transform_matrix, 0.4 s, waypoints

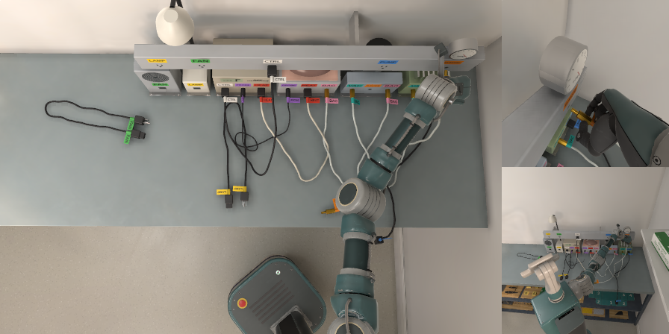R 349 -848 1055, 25 -24 -94, -61 -79 4, 3, tips 20 36 106, 18 61 108, 6 46 62, -10 44 55, -22 42 51. Base. Camera 408 -168 2125, 10 -9 -99, -64 -77 0
matrix: 0.751 -0.612 0.247 0.349 -0.564 -0.790 -0.242 -0.848 0.343 0.042 -0.938 1.055; gripper: 0.003; thumb: 0.020 0.036 0.106; index: 0.018 0.061 0.108; middle: 0.006 0.046 0.062; ring: -0.010 0.044 0.055; little: -0.022 0.042 0.051
base: 0.000 0.000 0.000

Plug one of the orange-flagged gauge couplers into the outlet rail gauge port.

matrix: 0.749 -0.612 0.252 0.351 -0.567 -0.790 -0.234 -0.852 0.342 0.033 -0.939 1.055; gripper: 0.000; thumb: 0.020 0.043 0.102; index: 0.019 0.054 0.104; little: -0.021 0.043 0.050
